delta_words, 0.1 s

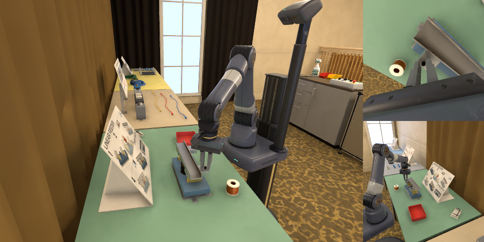R 102 465 689, 0 100 0, -93 0 36, 15. Base. Camera 586, 1 38 93, 100 -2 0

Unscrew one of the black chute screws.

R ccw 11 close 15 B500500500
